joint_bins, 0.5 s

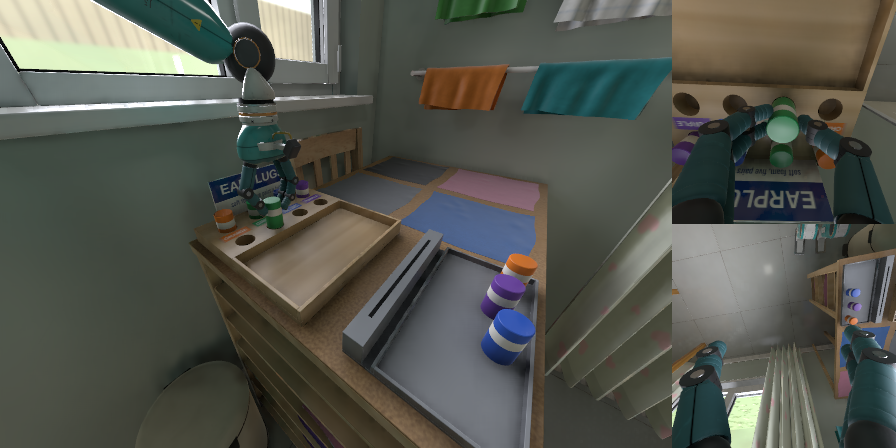R joints 118 74 -70 88 -64 114 137, 429 -270 465, 0 0 -100, 0 100 0, 126, tips 0 -75 146, 12 74 147, -12 74 147. L joints 67 96 -82 112 -89 62 -143, 358 436 81, -1 0 -100, -99 -11 1, 26, tips 0 22 146, 12 -19 146, -12 -22 147. Torso joints 481. Base. Head 46 31. Camera 171 64 279, 59 61 -52, 72 -70 0

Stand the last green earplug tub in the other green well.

128 128 128 128 128 128 128 255 128 128 128 128 128 128 128 128 128 125 125 127 126 126 125 128 22 128 128 128 128 128 128 128 128 128 128 128 128 128 128 128
